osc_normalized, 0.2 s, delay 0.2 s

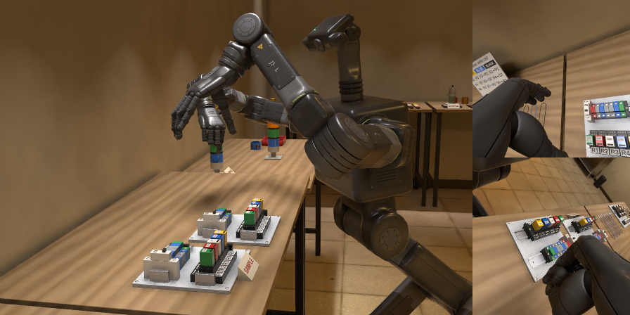R 352 -284 193, 0 0 -100, -12 99 0, 0, tips 21 44 80, 17 48 125, 6 44 75, -10 40 66, -22 39 60. L 486 231 337, 0 0 -100, -100 0 0, 96, tips 15 12 123, 21 -106 124, 4 -106 125, -13 -107 122, -28 -104 102. Base. Camera 689 1307 502, -24 -95 -20, -97 25 -3

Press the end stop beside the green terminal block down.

[-0.001, -0.024, -0.002, 0.000, 0.000, 0.000, 1.00, 0.000, 0.000, 0.000, 0.000, 0.000, 0.000, 0.000, 0.000, 0.000, 0.000, 0.000, 0.000, 0.000, 0.000, 0.000, 0.000, 0.000, 0.000, 0.000, 0.000, 0.000, -1.00, 0.000, 0.000, 0.000, 0.000, 0.000, 0.000, 0.000, 0.000, 0.000, 0.000, 0.000, 0.000, 0.000, 0.000, 0.000, 0.000, 0.000, 0.000]
